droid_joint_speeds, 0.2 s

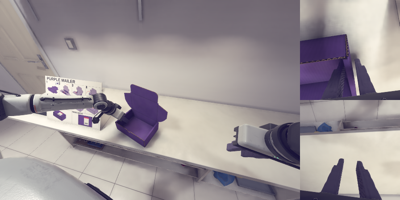R joints 82 44 -70 132 70 -102 82, 424 -153 210, 42 1 -91, 0 100 1, 30. L joints 70 78 -93 109 64 -48 33, 482 389 26, 42 -6 -91, 14 99 0, 24. Torso joints 371. Base. Head 26 38. Camera 148 38 553, 71 35 -62, 44 -90 0

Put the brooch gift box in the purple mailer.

[0.00, 0.00, 0.00, 0.01, 0.00, 0.00, 0.00, 0.76, 0.14, 0.17, 0.13, 0.21, 0.16, -0.24, -0.08, 0.81, 0.001, 0.000, 0.000, 0.00, 0.00, 0.00]
